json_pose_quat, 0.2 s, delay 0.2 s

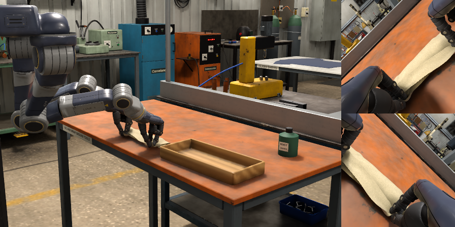R 445 -93 21, 13 2 -99, 95 29 13, 0, tips 13 37 125, 23 47 124, 6 49 126, -10 43 56, -22 42 51. L 419 83 21, 14 0 -99, -99 7 -14, 0, tips 13 -37 126, 23 -46 124, 4 -48 126, -10 -43 56, -22 -42 51. Base. Camera -252 -1469 499, 48 85 -23, 87 -49 0
{"right": {"position": [0.445, -0.093, 0.021], "rotation": [0.047, 0.593, 0.802, 0.047], "gripper": 0.000, "thumb": [0.013, 0.037, 0.125], "index": [0.023, 0.047, 0.124], "middle": [0.006, 0.049, 0.126], "ring": [-0.010, 0.043, 0.056], "little": [-0.022, 0.042, 0.051]}, "left": {"position": [0.419, 0.083, 0.021], "rotation": [0.053, -0.679, 0.731, -0.046], "gripper": 0.000, "thumb": [0.013, -0.037, 0.126], "index": [0.023, -0.046, 0.124], "middle": [0.004, -0.048, 0.126], "ring": [-0.010, -0.043, 0.056], "little": [-0.022, -0.042, 0.051]}, "base": [0.000, 0.000, 0.000]}

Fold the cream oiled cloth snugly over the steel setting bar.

{"right": {"position": [0.444, -0.092, 0.021], "thumb": [0.016, 0.055, 0.119], "index": [0.021, 0.040, 0.122], "middle": [0.005, 0.041, 0.122], "little": [-0.021, 0.042, 0.051]}, "left": {"position": [0.419, 0.083, 0.019], "rotation": [0.051, -0.679, 0.731, -0.044], "thumb": [0.017, -0.058, 0.119], "index": [0.022, -0.040, 0.122], "middle": [0.005, -0.040, 0.122], "ring": [-0.011, -0.043, 0.056]}}
